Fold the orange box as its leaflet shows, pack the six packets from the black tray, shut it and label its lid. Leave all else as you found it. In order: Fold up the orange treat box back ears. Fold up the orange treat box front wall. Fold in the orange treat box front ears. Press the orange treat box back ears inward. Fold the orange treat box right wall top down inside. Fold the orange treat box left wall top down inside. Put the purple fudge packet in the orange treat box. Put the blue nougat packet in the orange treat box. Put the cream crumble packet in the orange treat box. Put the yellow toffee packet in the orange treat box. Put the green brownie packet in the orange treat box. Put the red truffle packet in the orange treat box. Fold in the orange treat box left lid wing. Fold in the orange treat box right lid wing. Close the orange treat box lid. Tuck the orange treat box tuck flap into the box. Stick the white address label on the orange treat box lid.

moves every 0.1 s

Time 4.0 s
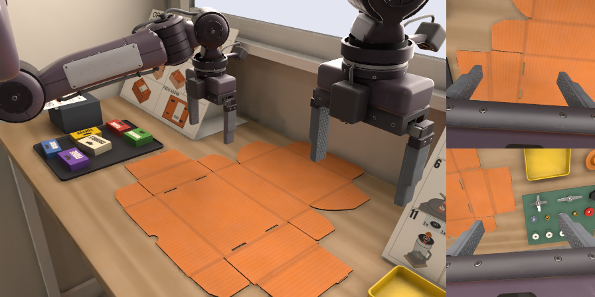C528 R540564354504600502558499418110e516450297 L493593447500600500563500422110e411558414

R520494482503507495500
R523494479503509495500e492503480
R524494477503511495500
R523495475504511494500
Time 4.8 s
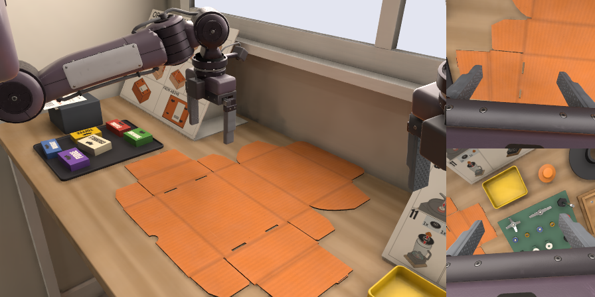C528 R560564333519598510529504404110e508459274 L493593447500600500563500422110e411558414

R507516482505510499500e494531478
R503520487505508500500e495535481
R499524495505506500500e497539485
R496527504504505500500e501542491
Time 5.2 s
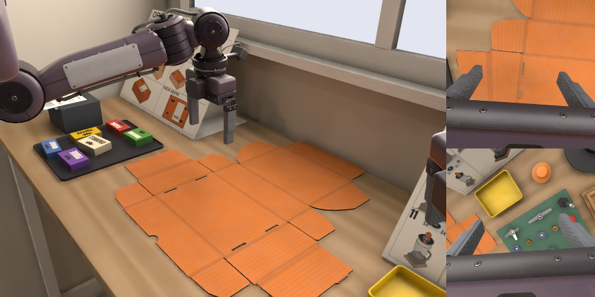C528 R562573328521597515519511402110e505473265 L493594447500600500563500422110e411558414

R492529513504503501500e503544495
R490529521504501502500
R489527530503498502500
R487525535502496501500e511540513
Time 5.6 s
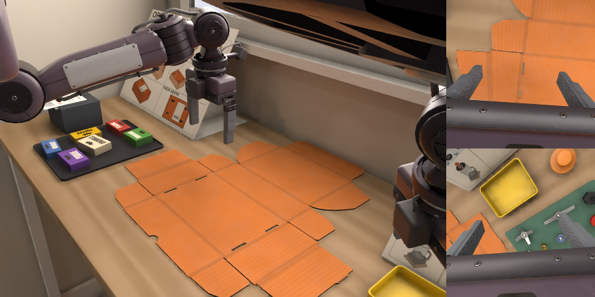C528 R558586337518596520517517403110e507492265 L493593447500600500563500422110e411558414

R487521541502493500500e514532519
R488516545501492499500e516529524
R487513545500491499500e517526528
R488509544499489497500e517520529
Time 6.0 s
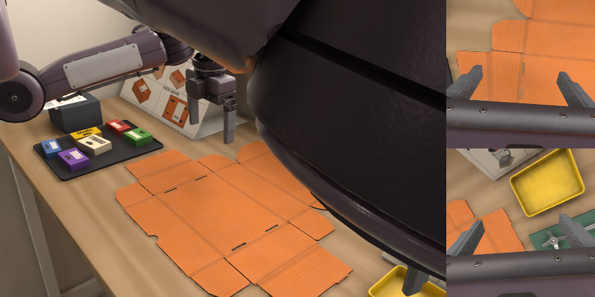C528 R552595359515596524530518406110e514504275 L493594447500600500563500422110e411558414

R489505543498489496500e517515530
R490502540498489496500e516511531
R492499537498489495500e515505530
R494497533497489494500e513504529
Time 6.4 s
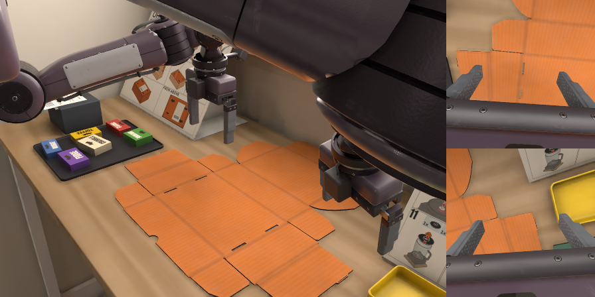C528 R549596376518596523547512413110e521509288 L493593447500600500563500422110e411558414

R496495529497491494500e512501527
R497495525497492494500e511497525
R498494520498492494500e508497521
R498494516498493495500e506498518
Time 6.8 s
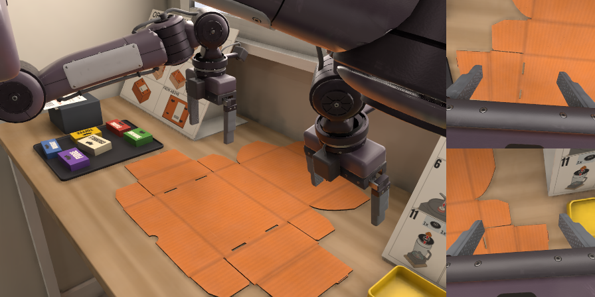C528 R548594386524595522559504419110e525508298 L493594447500600500563500422110e411558414

R498495512498495496500e505498515
R499496509499497497500e504497512
R499497506499498498500e503498508
Re501501504
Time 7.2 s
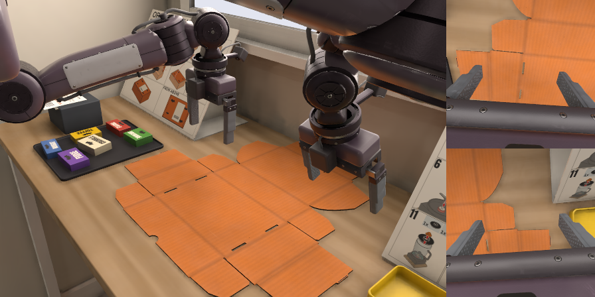C528 R549593390526594521563500422110e527507303 L493594447500600500563500422110e411558414

hold
hold
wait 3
R497499501
hold
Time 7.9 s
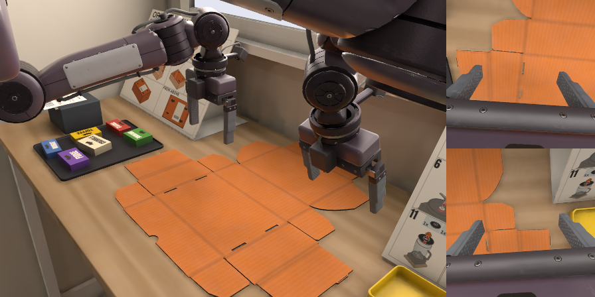C528 R549593390526594521563500422110e527507303 L493594447500600500563500422110e411558414

R498498500
hold
hold
hold
L500498501501500499500
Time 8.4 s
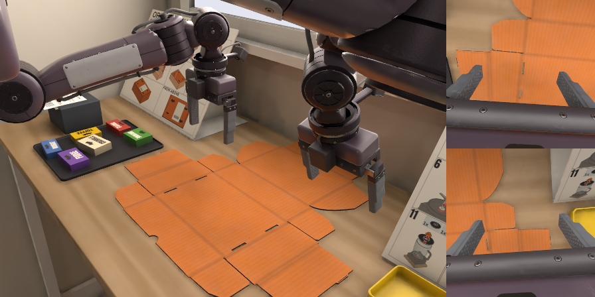C528 R548593390526594521563500422110e527507303 L493594447500600500563500422110e411558414

L505495504503500497500
L513489509507499495500
L522483513511499492500
L529478515514499488500
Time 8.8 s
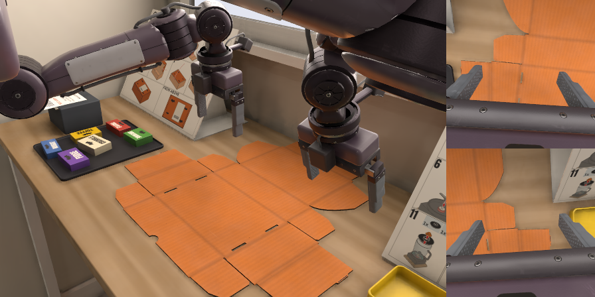C528 R548593390526594521563500422110e527507303 L499589451507599511564504423110e411557419

L534473514516500485500
L537469510516501482500
R498499500 L537468505515503480500e504486534
L535470498513505480500e504482539
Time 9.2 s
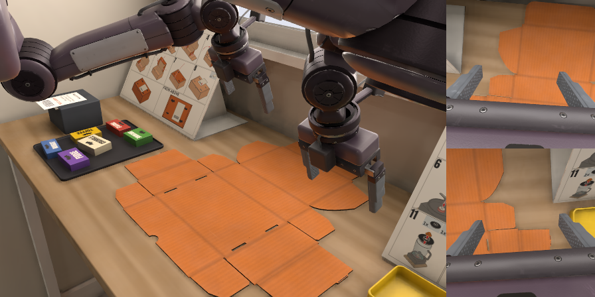C528 R548593390526594521563500422110e527507303 L514578455528591531564506424110e412553433

L529477492509507481500e502479541
L522486489505509484500e499476542
L511496487501511488500e497472542
L498507490499511494500e495467542
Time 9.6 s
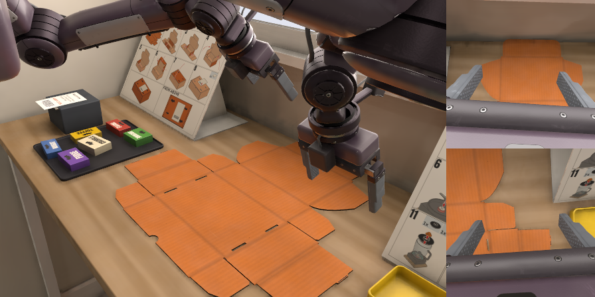C528 R548593390526594521563500422110e527507303 L526570452554576537556501417110e411543451

L484518497496509500500e494464540
L471526506494506506500e492463536
L459530515493501510500e489464531
L451529522492497513500e488466526
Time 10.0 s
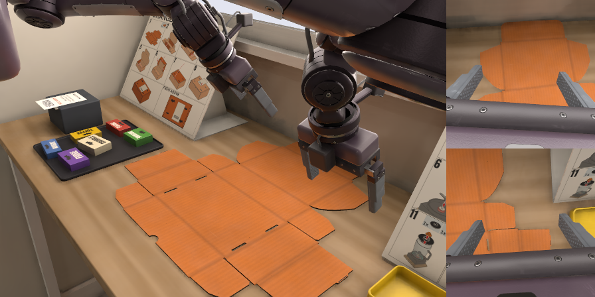C528 R548593390526594521563500422110e526507303 L518579452555579527547497412110e406527468

L447526526492494514500e488470521
L448522526493492514500e489474517
L453517523494491513500e491479512
L462511518496492510500e493484508
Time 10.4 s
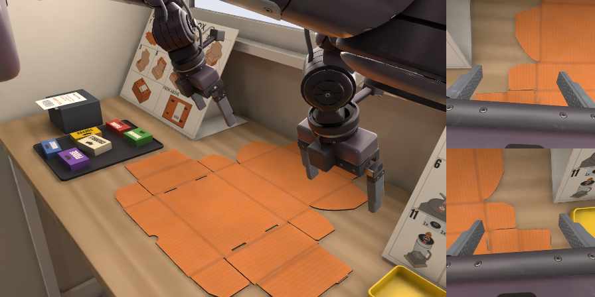C528 R548593390526594521563500422110e526507303 L496590463536590522556498417110e400516475

L473506512498494507500e496489505
L485503505499497504500e500495502
hold
hold
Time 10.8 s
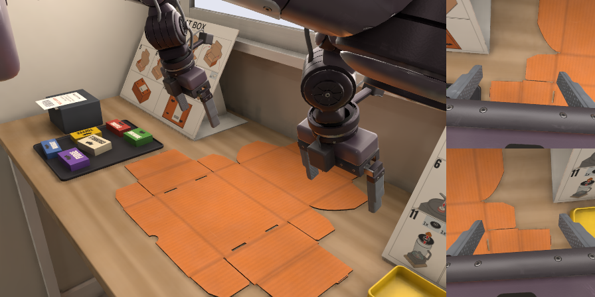C528 R548593390526594521563500422110e526507303 L486593467527594522562500422110e398513477

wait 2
L499499500
hold
L498498500
hold
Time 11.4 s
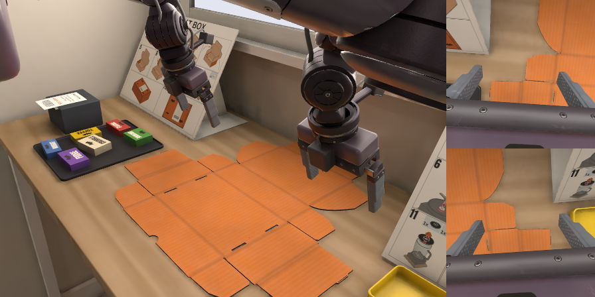C528 R548593390526594521563500422110e526507303 L486593468527594522562500422110e398512477

hold
hold
hold
R499500500e500498503 L499500499e502498499
Re500495503 Le502495498
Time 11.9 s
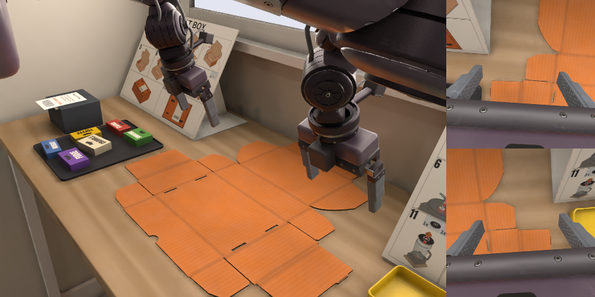C528 R548593390526594521563500422110e526507303 L486593467527594522562500422110e398512477

Re499493504 Le502493498
Re499492504 L498500500e502491497
R499500499e499490504 Le502490497
Re499489505 Le502489497
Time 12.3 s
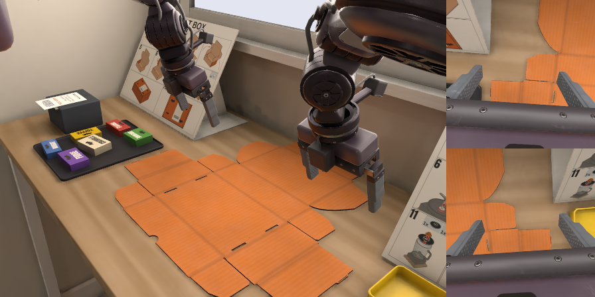C528 R548593390526594521563500422110e526503304 L486593467526594522562500422110e398508476

Re499490505 Le503489497
Re499490505 Le503490497
R499499500e499492504 L499499499e503492497
R499498500e499495504 Le503494498
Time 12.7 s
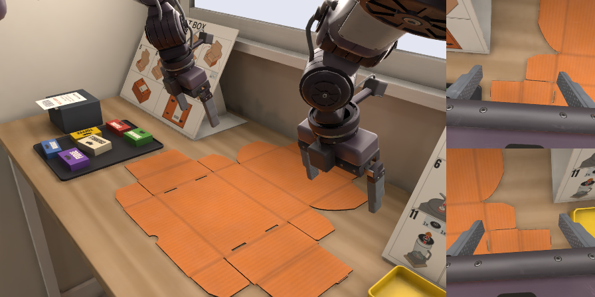C528 R548593390526594521563500422110e525498305 L486593468526594522562500422110e399503475

Re500498503
hold
hold
hold
R499504500500500500460 L500504500500500500460
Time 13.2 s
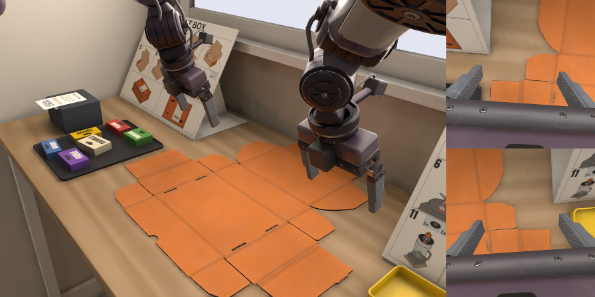C528 R548593390526594521563500422110e525498305 L486593468527594522562500422110e399503475

R500511500500500500460 L500510500500500500460
R500514500500500500460 L500514500500500500460
R499513500 L500513500
R499513500501500499500 L500513500500500500460
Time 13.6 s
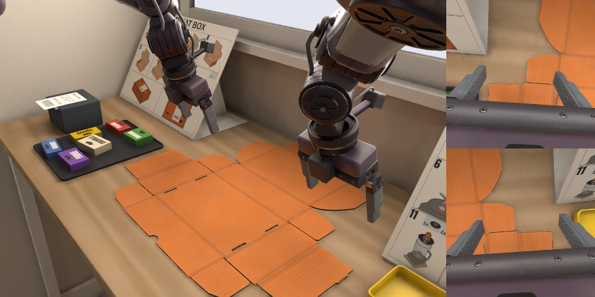C528 R549598390526594521563500422110e525500307 L487598468526594522562500422099e400505473

R500513500 L500513500500500499460
R500513500500500500460 L499513500500500499460
R499512500500500500460 L499513500500500500460
R499512500500500500460 L500513500500500500460
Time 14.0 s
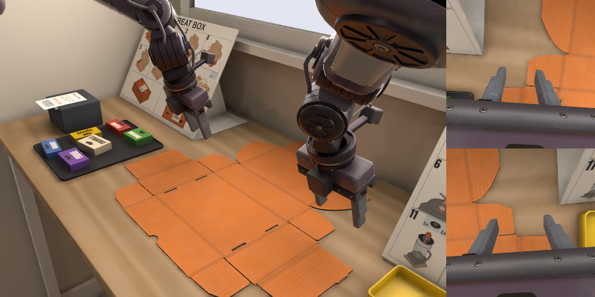C528 R549605390527594522563500422059e524503308 L487605468527594521562500422034e401507472

R500513500500500500460 L500513499500500500466
R499513500500500500460 L499513499
R499513500500500499470 L498513500
R499513499e499504509 L499512500
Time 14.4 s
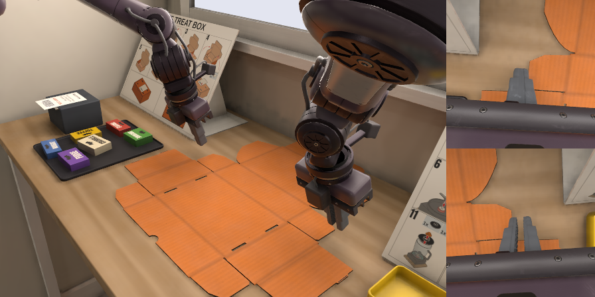C528 R549611391527594521563500422001e523506310 L487611468526594521562500422000e402510470

R498513499 L499512500
R499510500 L499511499
R499509500 L499509499
R499506500 L499506499
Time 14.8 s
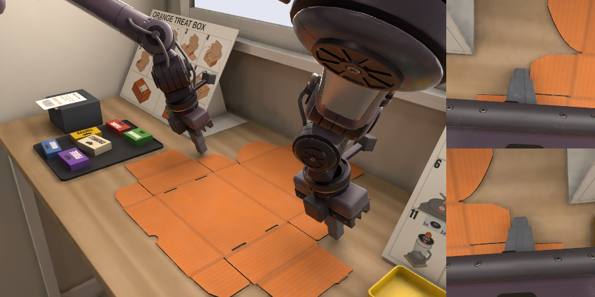C528 R549616391527594521563499422000e522507313 L487616468526594521562500422000e403512468

R499505500 L499505499
R499504499 L499504500e506500498
R499503499 L499504500
R499503500
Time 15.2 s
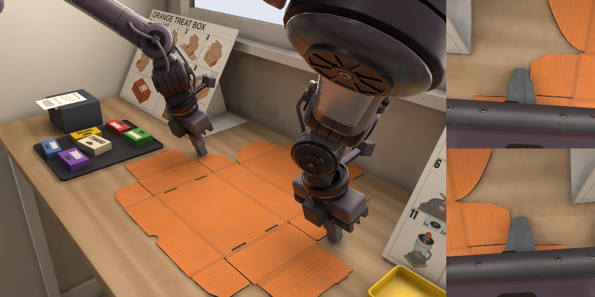C528 R549618391527594522563500422000e522508313 L487617468527594522562500422000e404512468

hold
R499503500500500501500
hold
hold
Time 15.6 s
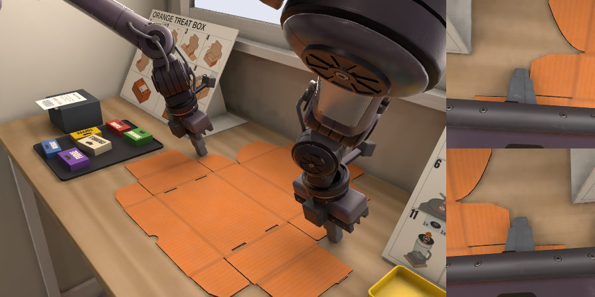C528 R549618391527594522562500422000e522508313 L487617468527594522563500422000e405512468

R498501501 L500501499
R497499503 L501498497
R496498504 L502498496
R495498505 L502498496
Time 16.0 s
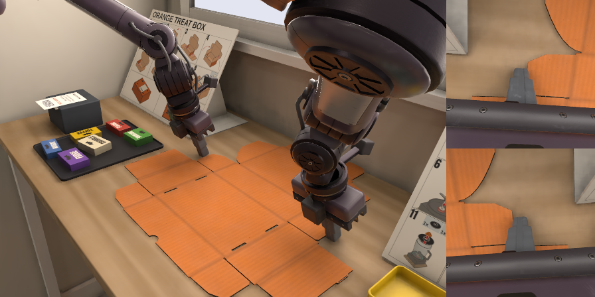C528 R548618392527594521563500422000e522509314 L488617467526594521562500422000e405512468

R496498503 L501498496
R496499502 L501498496
hold
L502498497499500499500
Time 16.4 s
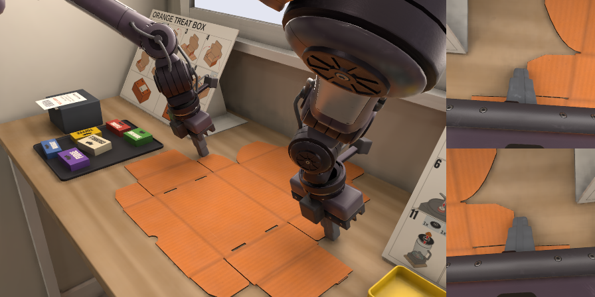C528 R548618392527594521562499422000e522509314 L488617467526594522563501422000e405513467

R497497502 L502497497
R496496503 L501496497
R497494503 L501494497
R497493503 L502493496
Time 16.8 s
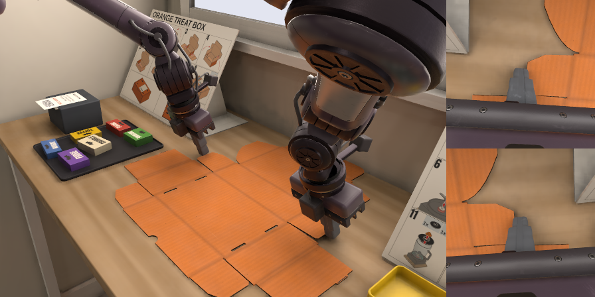C528 R548617392527594521562499422000e522508314 L488616467526594522563501422000e405512468

R496491503 L502491496
R496490503 L502490496
R496489504 L503489495
R496489505 L503489495
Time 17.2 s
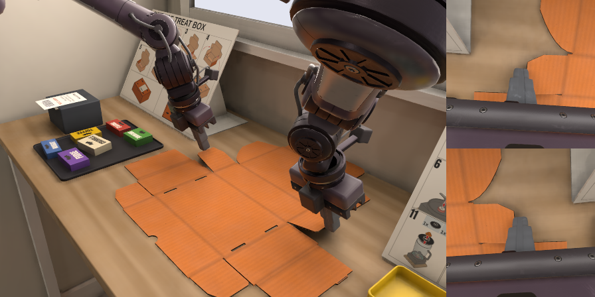C528 R547613393527594521562499422000e522507313 L489612466526594522563501422000e404511469

R495489505 L503490495
R495491504 L502491496
R499496499502500501500 L498496500498500498500
R504502494504500503500 L494502505496500497500
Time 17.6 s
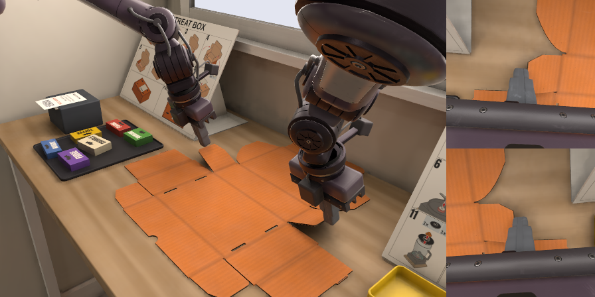C528 R547610393527594522562500422000e523506312 L489610465527594521563499422000e403510469

R505508492505500504500 L493508507495500496500
R503513494505500504500 L494513506495500496500e494501501
R501514497505500503500 L497514502496500496500
R499512500504500503500e499503504 L500511500497500496500
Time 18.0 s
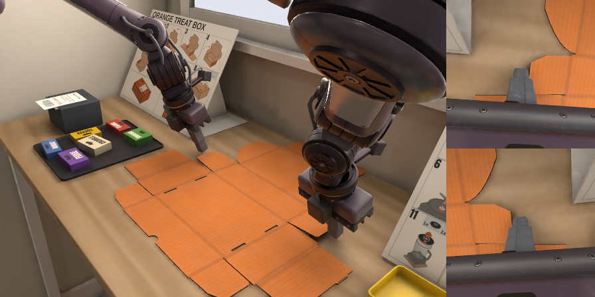C528 R549616391521593529562511422000e522507309 L488615468533593514563489423000e400511470

R497506502 L501507497
R496500504501500500500 L502502495
R496498503501500500500 L502498496499500499500
R497496502502500501500 L500496498498500499500
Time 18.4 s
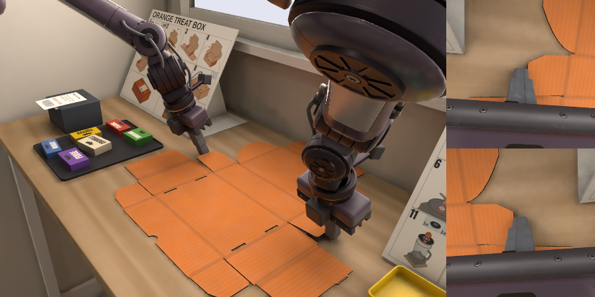C528 R548617392520593531562513422000e522508309 L488616467534593512562487423000e400512470

R497493502504500503500 L500493497496500497500
R497492502505499504500 L501492497495500496500
R496491503506499505500 L502491496494500495500
R495490504507500505500 L503489495493500494500
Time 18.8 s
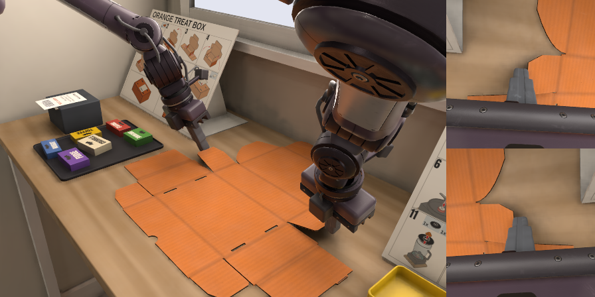C528 R547614393515592537561521424000e522506306 L489614466539592506562479424000e396511471

R494488506507500505500 L504488493493501494500
R492487509506500505500 L506487491494501495500
R489486512 L509486487
R486487515 L512487484
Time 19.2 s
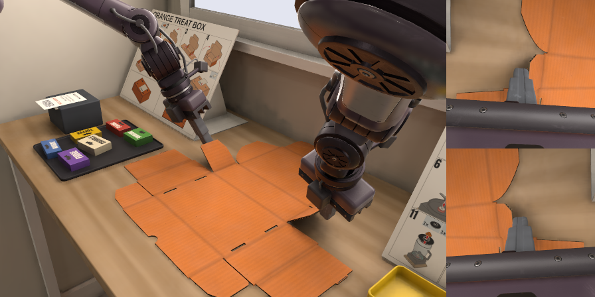C528 R544608396509589544559531425000e522505303 L492607462545589499559469426000e393510472

R484491518 L514491482
R485493519 L515492481e516501497
R484496520 L514496480e518502495
R484499520 L514500480e518504493
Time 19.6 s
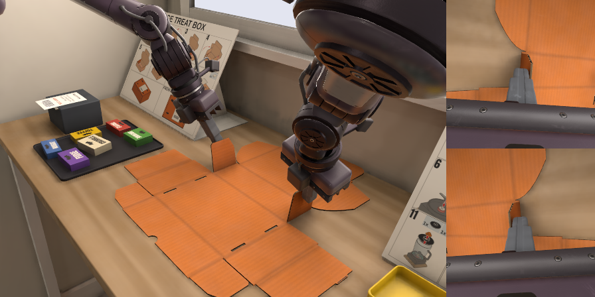C528 R538606404509589544559531426000e522506307 L498605455545589499559469426000e399511471

R483503519 L514504480
R484507518 L514506480
R486511515e498508519 L512510483
R488513513 L510512486
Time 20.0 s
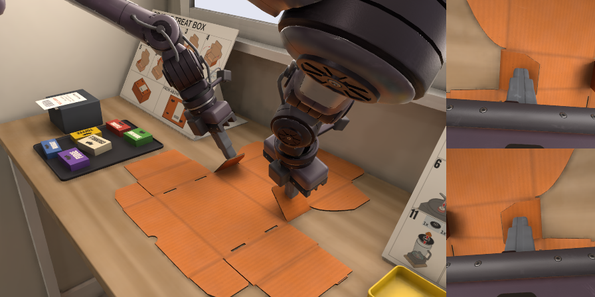C528 R532609412509589544559531425000e521510314 L504608447545589499559469426000e406514466

R491512511500500499500 L507512489
R492510508499500499500 L505510491501500501500
R495507504 L503508495
R498505501 L500506498
